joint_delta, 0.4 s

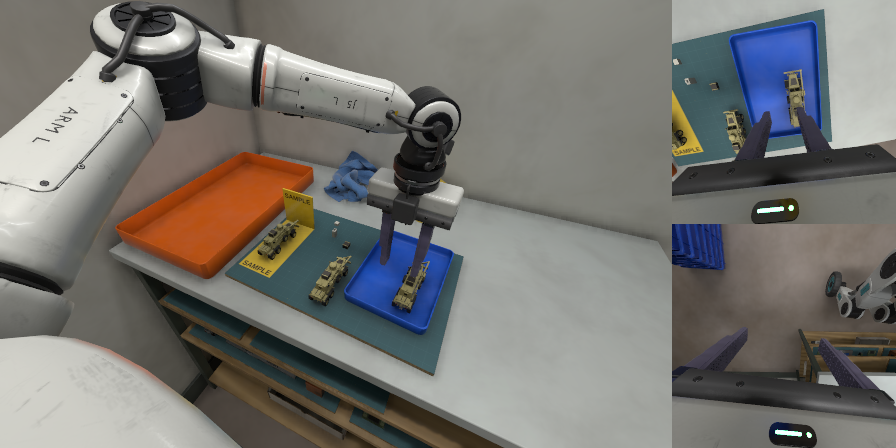R joints 118 15 69 99 -119 -98 -121, 171 -603 243, 0 0 -100, 0 100 0, 128. L joints 113 28 -117 89 -69 76 56, 505 145 90, 1 0 -100, 5 -100 0, 46. Torso joints 285. Base. Head 33 39. Camera 142 46 466, 65 43 -62, 55 -84 0

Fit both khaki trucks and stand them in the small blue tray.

L550649449631471493488497 B500500500
